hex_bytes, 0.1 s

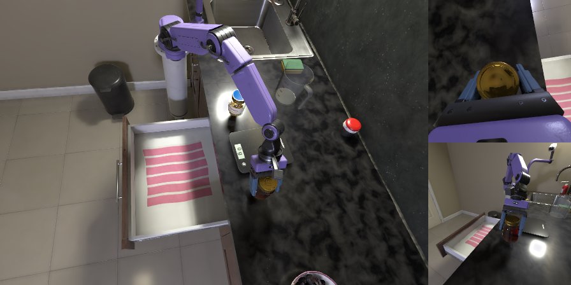R 228 678 183, 10 85 -52, -98 0 -18, 69. Camera 1663, 8 89 45, 100 -9 0

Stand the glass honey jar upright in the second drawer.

8278017BB8008008005E1
